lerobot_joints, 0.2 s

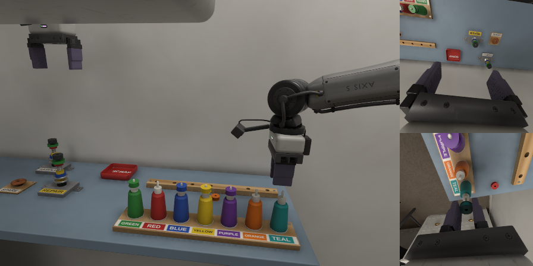R joints 47 58 -85 120 -126 75 -30, 359 -267 144, 0 0 -100, 100 8 0, 25. L joints 72 66 -74 127 -96 94 -121, 405 302 368, 0 0 -100, 0 100 0, 94. Torso joints 592. Base. Camera -161 -188 378, 94 19 -27, 20 -98 2
{"right_j1.pos": 47.1, "right_j2.pos": 58.3, "right_j3.pos": -84.5, "right_j4.pos": 119.7, "right_j5.pos": -125.8, "right_j6.pos": 74.7, "right_j7.pos": -29.5, "right_grip.pos": 26, "left_j1.pos": 72.0, "left_j2.pos": 66.4, "left_j3.pos": -74.1, "left_j4.pos": 126.7, "left_j5.pos": -96.1, "left_j6.pos": 93.7, "left_j7.pos": -120.8, "left_grip.pos": 100, "t1.pos": 592.2, "forward.pos": 0.0, "left.pos": 0.0, "turn_left.pos": 0.0}

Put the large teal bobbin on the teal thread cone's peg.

{"right_j1.pos": 46.2, "right_j2.pos": 58.9, "right_j3.pos": -84.8, "right_j4.pos": 118.6, "right_j5.pos": -126.3, "right_j6.pos": 73.3, "right_j7.pos": -30.5, "right_grip.pos": 20, "left_j1.pos": 72.0, "left_j2.pos": 66.4, "left_j3.pos": -74.1, "left_j4.pos": 126.7, "left_j5.pos": -96.1, "left_j6.pos": 93.8, "left_j7.pos": -120.8, "left_grip.pos": 100, "t1.pos": 592.2, "forward.pos": 0.1, "left.pos": 0.0, "turn_left.pos": 0.0}
